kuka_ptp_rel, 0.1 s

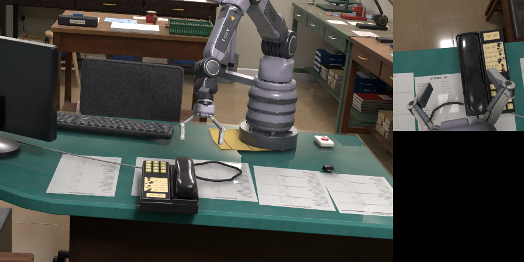R joints -12 53 88 -141 -19 106, 560 159 919, 33 28 -90, 77 -63 9, 92. Camera 1833 1189 1474, -73 -61 -30, -65 75 8

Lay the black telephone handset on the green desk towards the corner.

PTP_REL {A1 1.15, A2 0.67, A3 -0.85, A4 -1.16, A5 -1.06, A6 2.43}
